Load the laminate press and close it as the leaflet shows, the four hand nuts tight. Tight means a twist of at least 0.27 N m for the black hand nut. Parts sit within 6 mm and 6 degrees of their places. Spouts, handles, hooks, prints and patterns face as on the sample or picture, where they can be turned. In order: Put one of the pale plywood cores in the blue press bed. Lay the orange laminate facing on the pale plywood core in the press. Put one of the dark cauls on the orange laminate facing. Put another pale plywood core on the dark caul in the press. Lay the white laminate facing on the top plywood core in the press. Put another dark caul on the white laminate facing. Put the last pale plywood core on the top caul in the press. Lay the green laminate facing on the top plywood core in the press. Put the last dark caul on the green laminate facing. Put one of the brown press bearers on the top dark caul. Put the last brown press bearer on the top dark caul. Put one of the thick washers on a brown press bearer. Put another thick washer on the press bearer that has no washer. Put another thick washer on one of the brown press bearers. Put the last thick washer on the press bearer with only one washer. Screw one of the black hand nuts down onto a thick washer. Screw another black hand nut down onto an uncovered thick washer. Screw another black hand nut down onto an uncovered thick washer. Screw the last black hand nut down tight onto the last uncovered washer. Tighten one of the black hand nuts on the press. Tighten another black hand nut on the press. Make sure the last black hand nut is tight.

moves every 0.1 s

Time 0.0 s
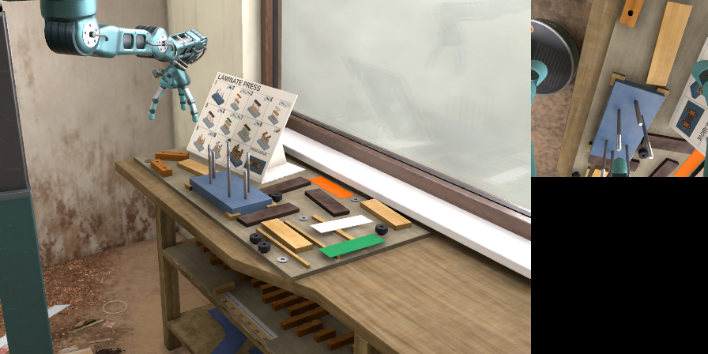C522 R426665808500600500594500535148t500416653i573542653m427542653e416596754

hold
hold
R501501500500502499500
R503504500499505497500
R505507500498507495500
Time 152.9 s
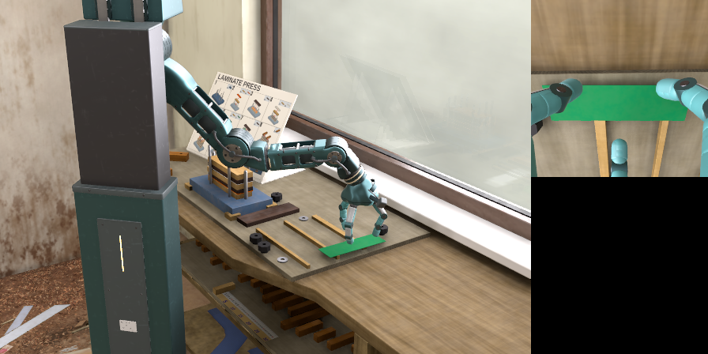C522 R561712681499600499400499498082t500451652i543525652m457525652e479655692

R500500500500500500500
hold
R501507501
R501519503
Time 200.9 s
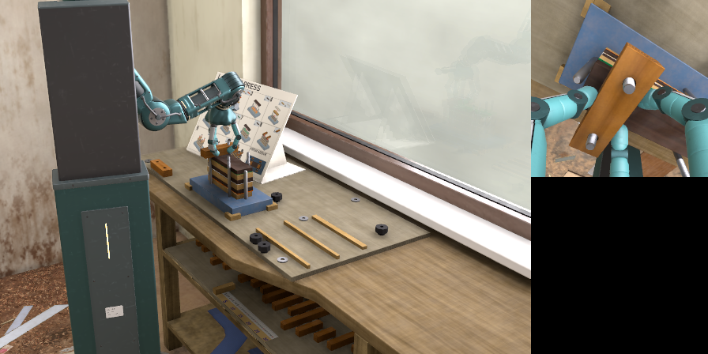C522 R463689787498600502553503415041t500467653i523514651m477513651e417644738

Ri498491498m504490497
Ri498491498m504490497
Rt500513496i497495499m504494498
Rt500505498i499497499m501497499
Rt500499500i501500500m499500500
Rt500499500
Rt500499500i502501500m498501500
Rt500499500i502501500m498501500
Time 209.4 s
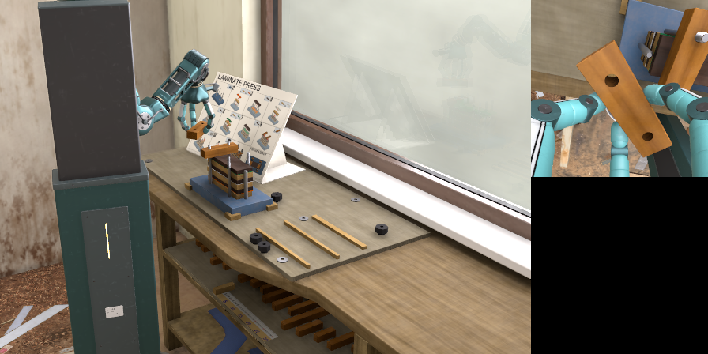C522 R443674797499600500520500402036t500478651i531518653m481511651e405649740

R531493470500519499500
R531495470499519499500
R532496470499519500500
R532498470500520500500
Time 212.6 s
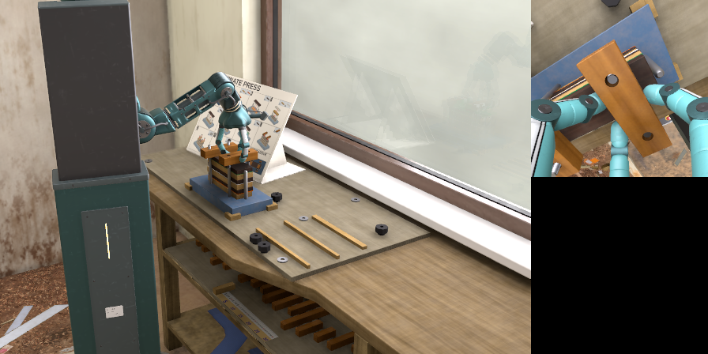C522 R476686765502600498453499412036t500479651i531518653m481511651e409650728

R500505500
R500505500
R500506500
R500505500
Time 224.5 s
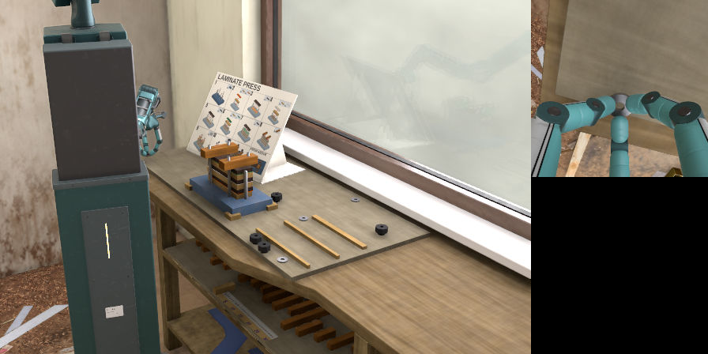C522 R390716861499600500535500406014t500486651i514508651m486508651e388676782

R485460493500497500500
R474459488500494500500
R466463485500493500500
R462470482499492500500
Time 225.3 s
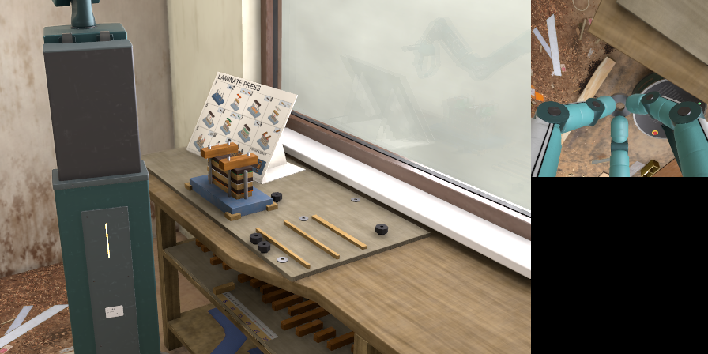C522 R360690847500600500555500416014t500486651i514508651m486508651e375675783

R455482479499491500500
R456483479499491500500
R455484479500490501500
R455486479500490501500
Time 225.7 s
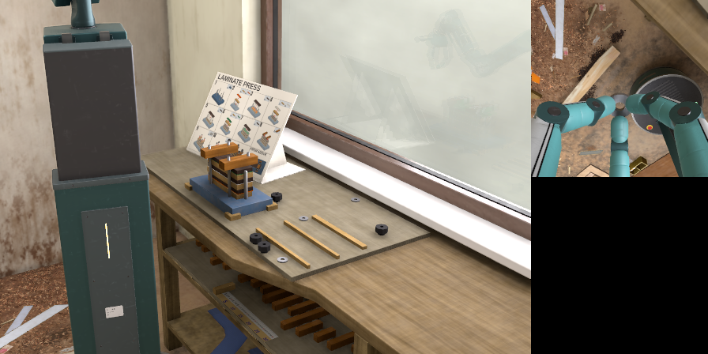C522 R341683838500600501566501425014t500486651i514508651m486508651e365674782

R455486479499490500500
R454487479499490500500
R453487479500491500500
R454489478500491501500
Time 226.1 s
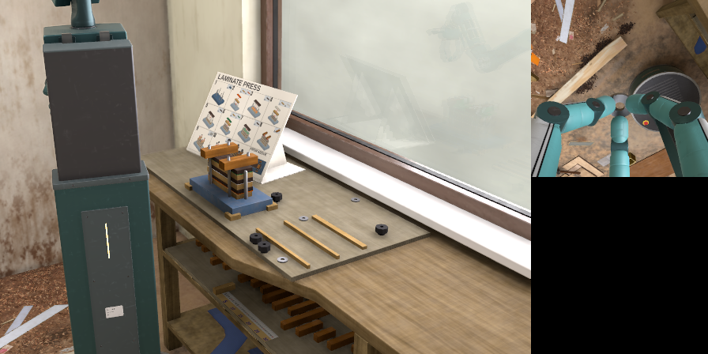C522 R322677829500600500576500435014t500486651i514508651m486508651e353671780

R454489478500490501500
R454489478500490500500
R454490478500490500500
R453490479499490501500
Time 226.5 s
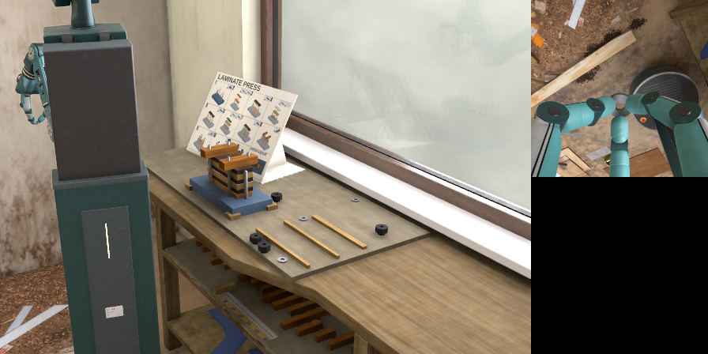C522 R302673820500600500585500447014t500486651i514508651m486508651e341668777

R454491479499491501500
R461492482500492500500
R470495486500494500500
R480496491500496501500
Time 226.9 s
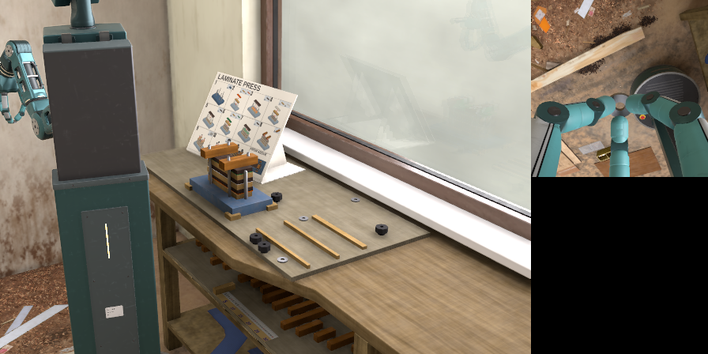C522 R286670813500600499590500456014t500486651i514508651m486508651e331663774

R488498494500497501500
R494499497
hold
hold
hold
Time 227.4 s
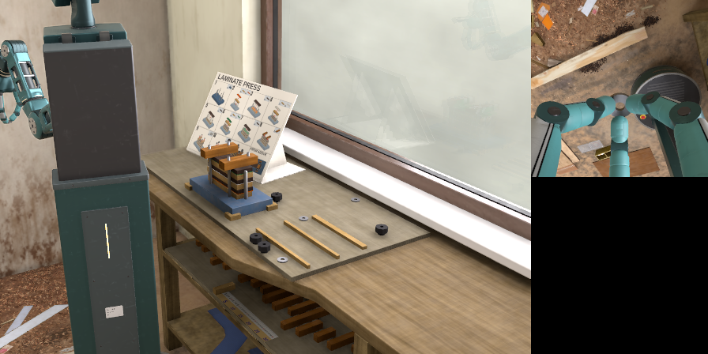C522 R284670812499600499591500458014t500486651i514508651m486508651e329662773

B497500497
B489500488
B476501475
R502498498 B463501461
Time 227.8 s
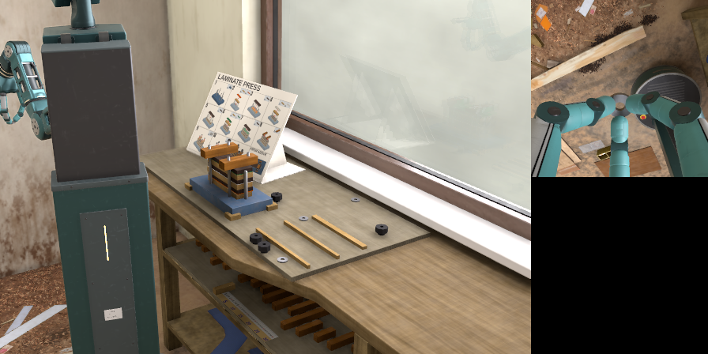C522 R289670812500600499589500455014t500486651i514508651m486508651e333662770

R503497497501500500500 B453502451
B445503442
R501499498 B439504435
R500500500 B435504433
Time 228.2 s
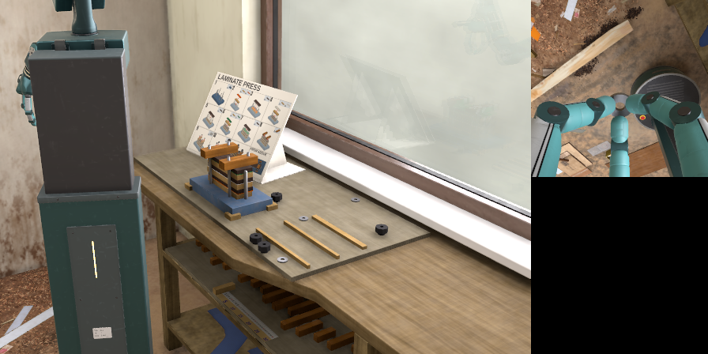C522 R315670803500600500580500441014t500486651i514508651m486508651e350662756

B435504433
B437504435
B441503439
B448503447
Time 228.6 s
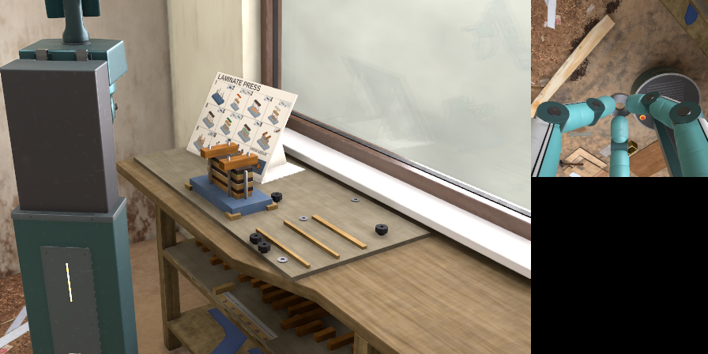C522 R342669788499600500567501426014t500486651i514508651m486508651e367662735

B458502456
B470501468
R499502502 B482501482
B493501491
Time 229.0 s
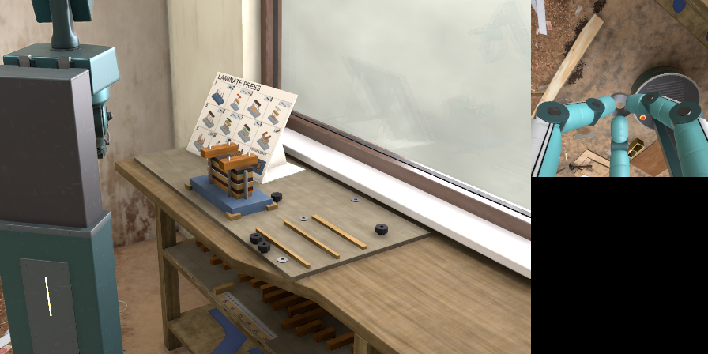C522 R354669778499600500560501420014t500486651i514508651m486508651e374662723

R499502503 B499501492
R499501502 B501501483
R501500501 B501501469
B500501457
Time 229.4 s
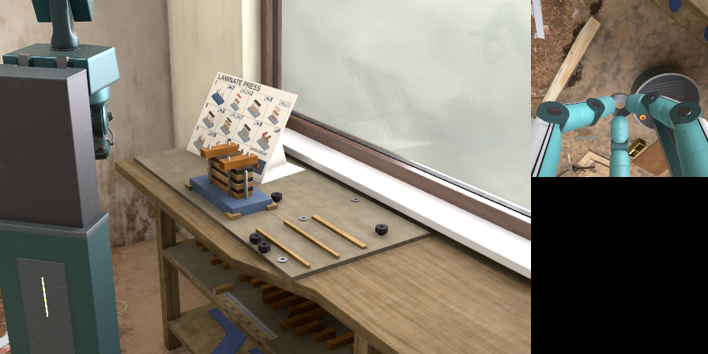C522 R360670780500600500556500417014t500486651i514508651m486508651e378662723

B500501448
B500501440
R501500500 B500501433
B500501427
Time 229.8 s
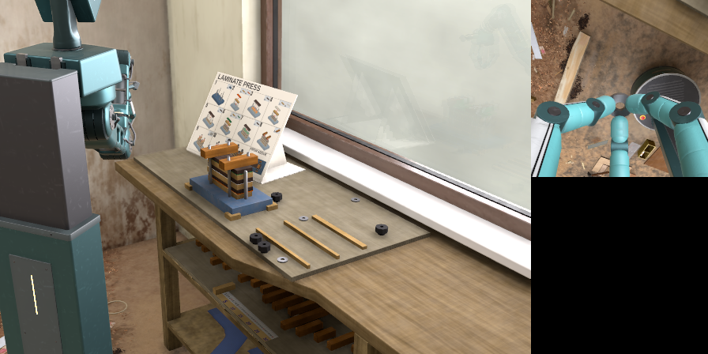C522 R387670782500600500541500409014t500486651i514508651m486508651e395662723

B500501423
R501499499 B500501420
B500501420
B500501421
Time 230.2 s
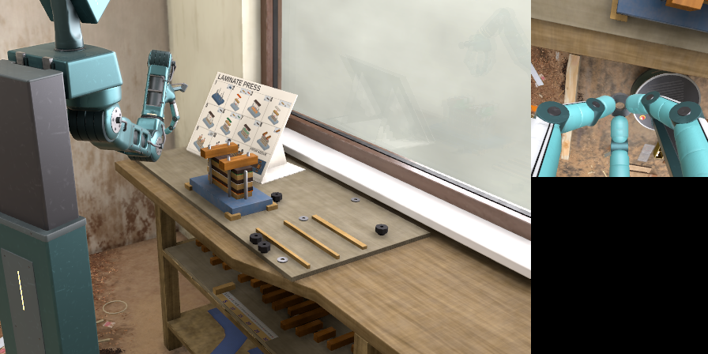C522 R422669778500600500519500402014t500486651i514508651m486508651e416662718

B501501422
B501501426
B501501432
B501501439
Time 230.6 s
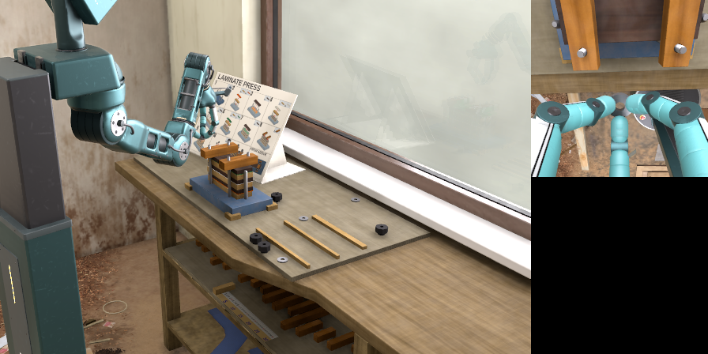C522 R454670767500600500497500400014t500486651i514508651m486508651e435662710

R499500500 B501501447
B500501457
R499500501 B500501468
B501501479
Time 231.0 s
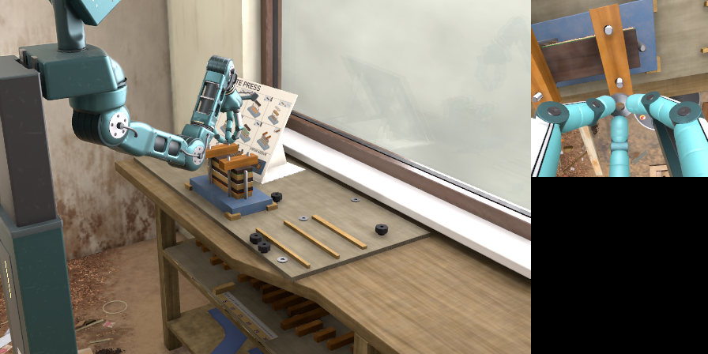C522 R471670756500600500483500401014t500486651i514508651m486508651e445662703

R498499501 B501501490
hold
R499500501
hold
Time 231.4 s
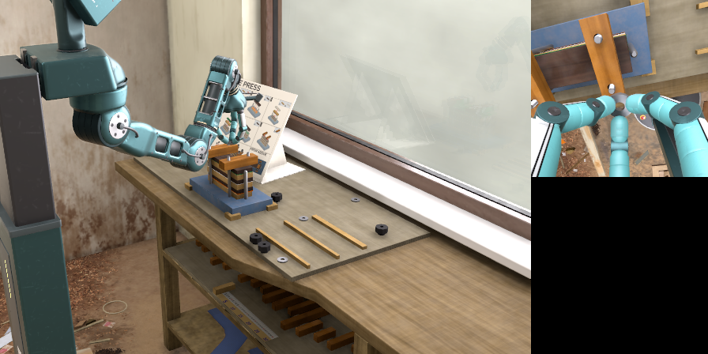C522 R473669755500600500482500402014t500486651i514508651m486508651e446662702

hold
hold
R497510504500499500500 B500500500
R493520507500498500500
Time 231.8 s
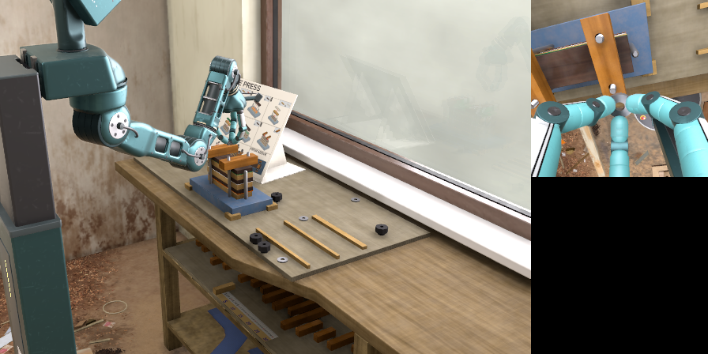C522 R473670756500600501482500402014t500486651i514508651m486508651e445663702

R494521505
R497514502
R499507500
hold
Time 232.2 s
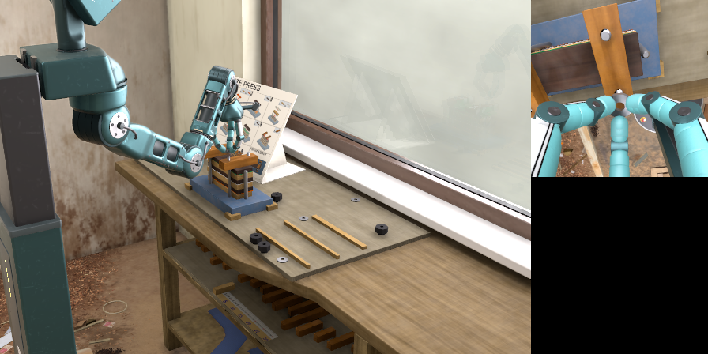C522 R471677757500600500483500401014t500486651i514508651m486508651e443667701

hold
hold
R500501501
R500503501
R500505500
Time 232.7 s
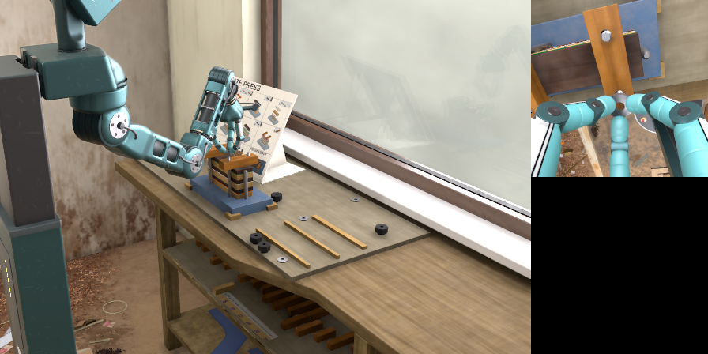C522 R471678758500600500483500401014t500486651i514508651m486508651e443667701

R500506500
R500506500
R500506500
R500506500
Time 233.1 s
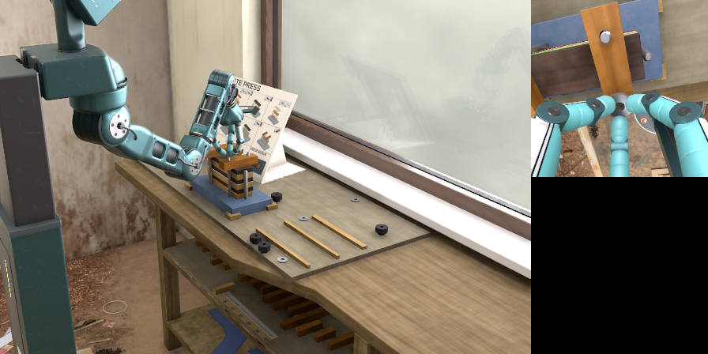C522 R471680758500600500483500401014t500486651i514508651m486508651e442668700

R500506500
R500500500
hold
hold
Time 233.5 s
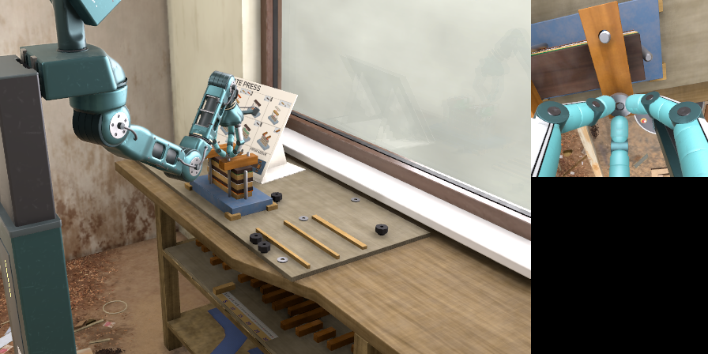C522 R471681758500600500483500401014t500486651i514508651m486508651e442669700

hold
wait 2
R501501501
R502503501499499499500
R501503502
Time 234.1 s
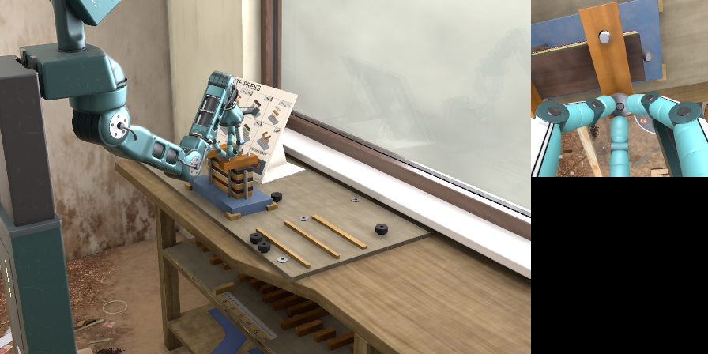C522 R471681758500600500484500401014t500486651i514508651m486508652e442668700

R500501502500500500500
R499500502
R498500501
R498500500
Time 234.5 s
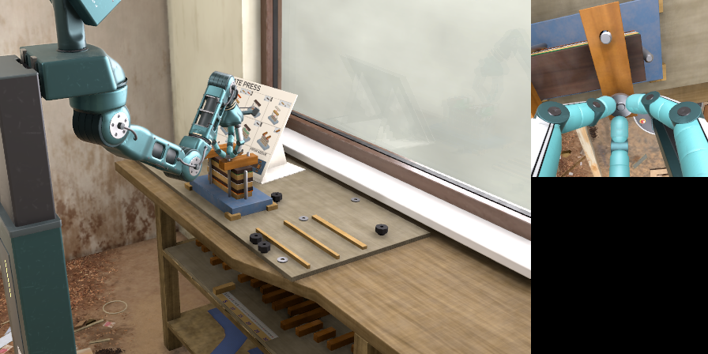C522 R471681758500600500484500401014t500487650i514508651m486508652e442669700

R499500499
R500500498
R501500499i495497498
R502500500
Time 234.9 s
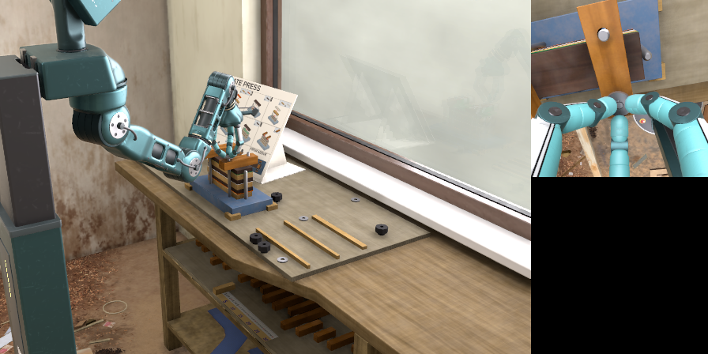C522 R470681757500600500484500401012t500488650i513508651m487507651e442669699

R502500501
hold
hold
R500500500
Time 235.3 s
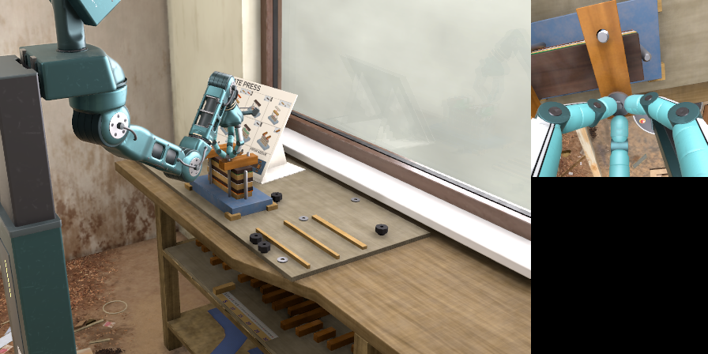C522 R471681757500600500484500401012t500488650i513507651m487508651e442669700

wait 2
Rt500501500m502499499
R500500500
hold
Rt500495503i505503503m495503504
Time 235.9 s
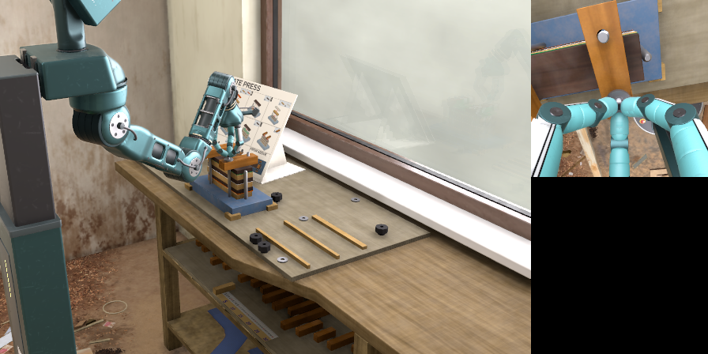C522 R471682757500600500484500401005t500489650i509505649m492505649e442669699

Rt500500503i501501503m498501504
hold
Rt500504501i497499501m503498501
Rt500506500i496498500m505497500
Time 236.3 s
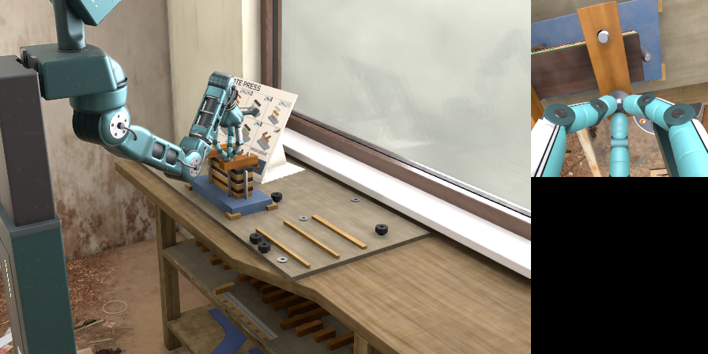C522 R471682757500600500484500401008t500489653i511506653m489506653e442669699

Rt500506500i496497500m505497500
Rt500496500i502501500m497502500
R500497500t500488499i508505500m491505499
R500493500t500485498i509505500m490506499
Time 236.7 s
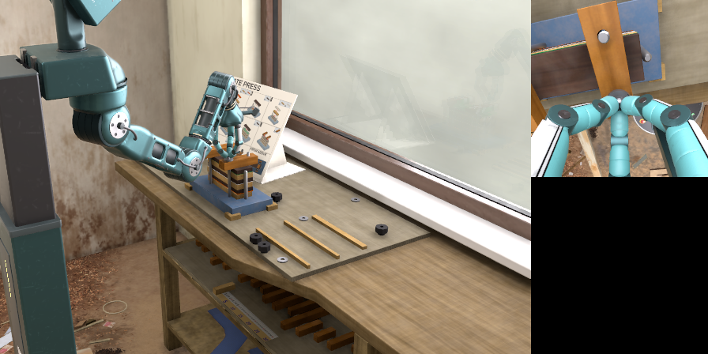C522 R471681757500600500484500401008t500487653i511506652m490506653e442669700

R500487500t500491499i507504500
R504487498500501500500t500499500i501501500m498501500
R521496491500506500500t500499501i504502500m497502500
R539507484500510500500
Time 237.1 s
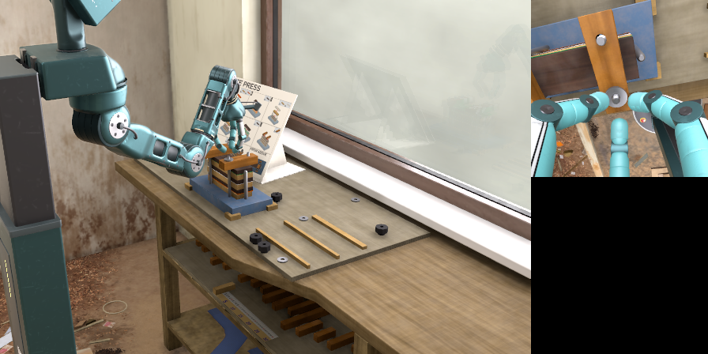C522 R474677756500600500481500402023t500479652i517510652m483510652e445666700

R548514480500512500500t500498500
R549516480500512500500
R547518481500512500500
R545519481500512500500
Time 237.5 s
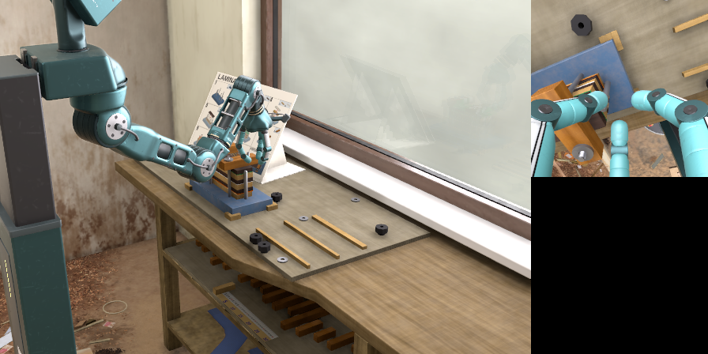C522 R494684748499600500464499407029t500477652i520511653m481511652e453666693

R544521481500512500500
R544522482500512499500
R543525483500512499500
R540529484500511499500
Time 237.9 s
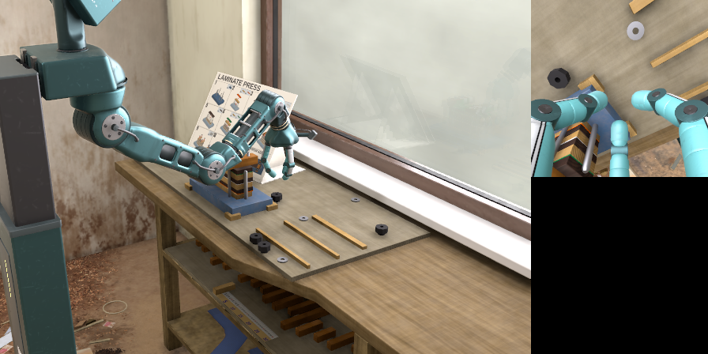C522 R513693740499600499448499415029t500477652i520512653m481511652e460666687

R536534485500510499500
R531537487501508499500
R522535491501505499500
R513530495500503500500
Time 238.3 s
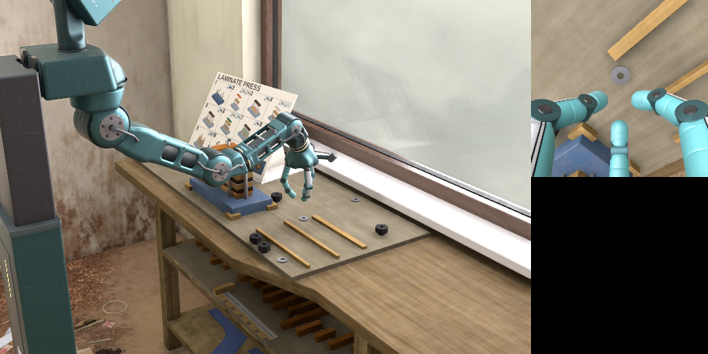C522 R526708734499600500438499422029t500477652i520512653m481511652e463665683

R505521498500502500500
R502513500
R500507500
hold
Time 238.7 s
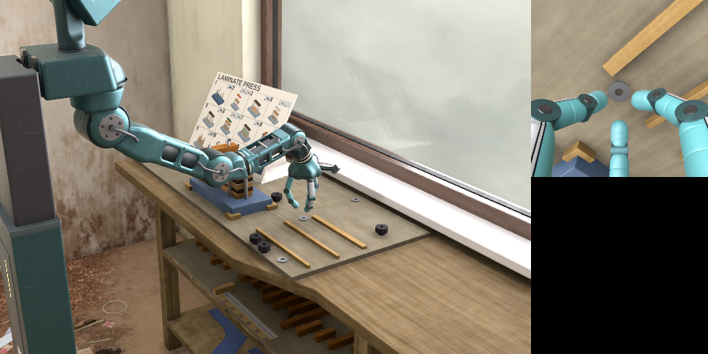C522 R528715734499600500437499423029t500477652i520512653m481511652e464665682

hold
R500501500
R499511500500500499500
R499522500
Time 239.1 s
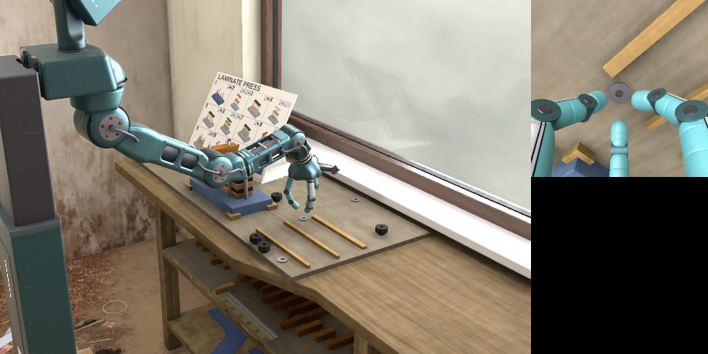C522 R528716734500600500437500423029t500477652i520512653m481511652e463666682

R499523501
R500515501
R500507500
hold
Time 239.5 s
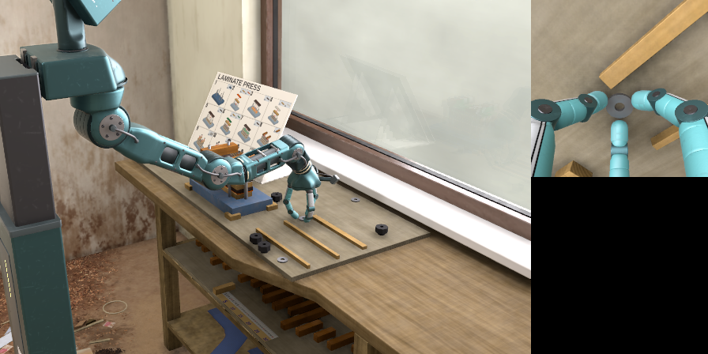C522 R528723734500600500437500423029t500477652i520511652m481511652e463667682

R500501500
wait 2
R500502500m499501500
R501503500
hold
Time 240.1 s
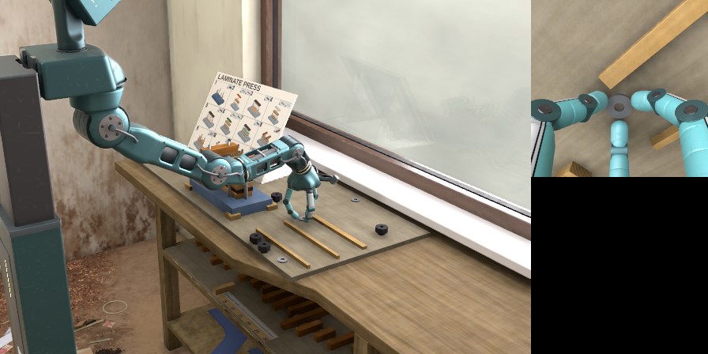C522 R528724734500600500437500423028t500478652i519511652m480511652e463667682

hold
R500503500m499500501
R500504500t500502501i498499501m501499501
Rt500504500i496498500m503498500
Rt500505500m504498500
Rt500506500i495497500m504497500
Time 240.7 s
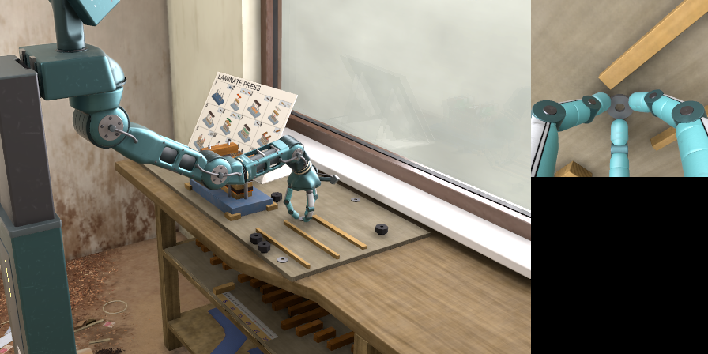C522 R528723734501600500437500423022t500481652i517510652m483510652e463666682

Rt500505500m504498500
Rt500501500i499500500m501500500
Rt500503498i495497498m505497498
Rt500504497i493496496m507496496
hold
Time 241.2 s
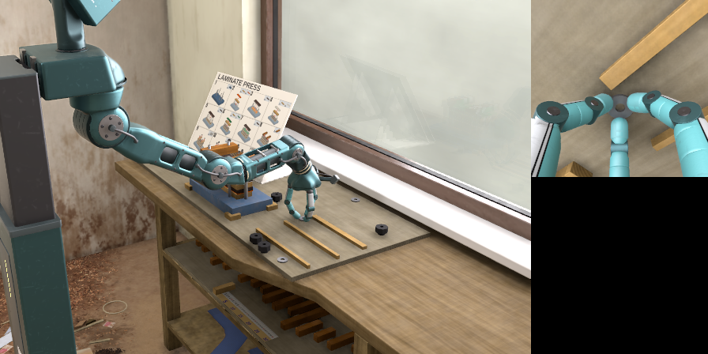C522 R528723734501600500437500423017t500484652i515509652m485509652e463666682

Rt500505498i493496497
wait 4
R499504500
hold
hold
R499500500
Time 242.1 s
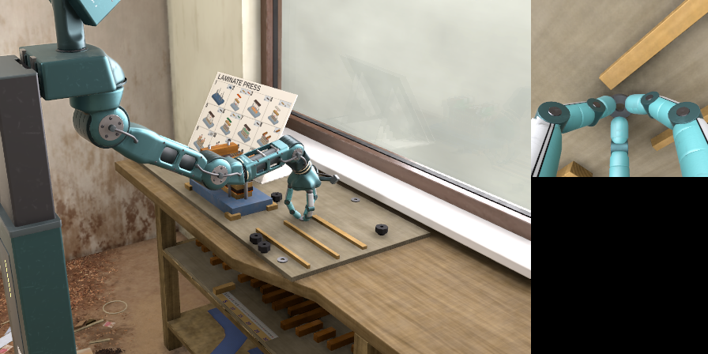C522 R528723734501600500437500423014t500487651i514508651m486508651e463667682

R499496500
R500492500
R500489500
R500485500
